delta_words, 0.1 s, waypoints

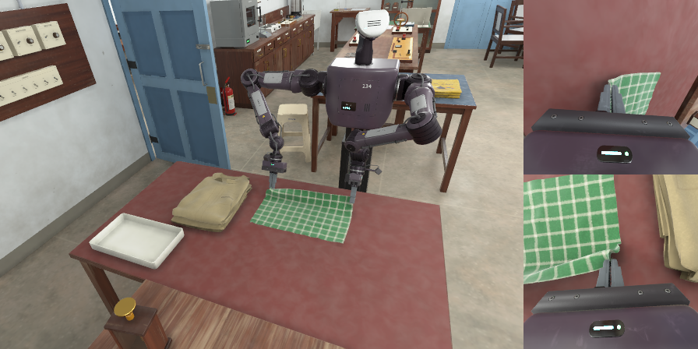R -11 878 1227, -16 91 -39, -91 1 41, 2. L 339 878 1083, -19 87 -46, -33 -50 -80, 2. Base. Camera 932, -4 55 83, 100 7 0

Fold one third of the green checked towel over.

R right 14 down 26 away 33 tipaway 3 tipright 1 close 2 L right 15 down 27 away 34 tipaway 1 tipright 1 close 2 B500499500
